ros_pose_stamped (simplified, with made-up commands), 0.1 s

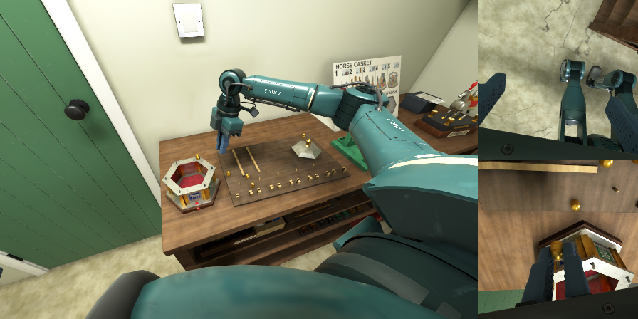R 517 -207 116, -1 25 -97, -100 -5 0, 12. L 304 263 233, 1 0 -100, 0 -100 0, 110. Base. Head -29 43. Camera 101 -41 484, 63 -36 -69, -49 -87 0
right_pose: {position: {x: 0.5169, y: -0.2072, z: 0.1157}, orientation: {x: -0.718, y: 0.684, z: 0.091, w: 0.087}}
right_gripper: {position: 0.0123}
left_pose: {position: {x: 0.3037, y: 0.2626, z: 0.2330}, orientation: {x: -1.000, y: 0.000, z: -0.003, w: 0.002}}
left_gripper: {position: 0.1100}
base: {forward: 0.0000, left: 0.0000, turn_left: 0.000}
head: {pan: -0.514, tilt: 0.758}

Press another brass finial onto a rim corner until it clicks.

right_pose: {position: {x: 0.4907, y: -0.1713, z: 0.1317}, orientation: {x: -0.777, y: 0.616, z: 0.103, w: 0.077}}
right_gripper: {position: 0.0003}
left_pose: {position: {x: 0.3039, y: 0.2626, z: 0.2330}, orientation: {x: -1.000, y: 0.000, z: -0.003, w: 0.002}}
base: {forward: -0.0002, left: -0.0002, turn_left: 0.000}
